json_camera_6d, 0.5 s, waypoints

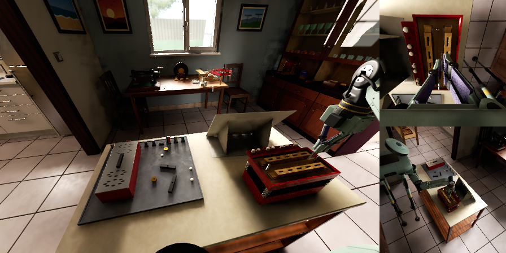R 469 74 454, -2 82 58, 19 57 -80, 3. Base. Camera 571, 0 -82 -58
{"arm": {"position": [0.469, 0.074, 0.454], "rotation": [0.982, -0.098, 0.163, 0.190, 0.571, -0.799], "gripper": 0.003}, "base": [0.000, 0.000, 0.000]}

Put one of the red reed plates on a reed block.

{"arm": {"position": [0.505, 0.093, 0.458], "rotation": [0.982, -0.109, 0.154, 0.189, 0.571, -0.799], "gripper": 0.000}, "base": [0.000, 0.000, 0.000]}
